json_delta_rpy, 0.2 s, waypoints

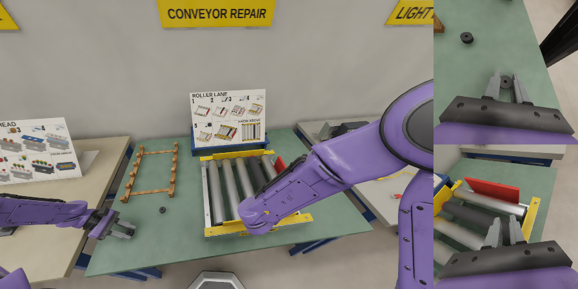R 387 -214 160, 49 -59 -64, -77 -64 0, 20. L 299 366 20, -7 -73 -68, -100 9 0, 26. Base. Camera 133 4 685, 72 3 -69, 4 -100 0

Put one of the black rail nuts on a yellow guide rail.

{"right": {"position": {"x": -0.2, "y": 0.1, "z": 0.1}}, "left": {"position": {"x": 0.4, "y": -5.8, "z": 20.8}, "rotation": {"roll": 0.0, "pitch": 0.0, "yaw": -0.5}, "grip": 0.14}}
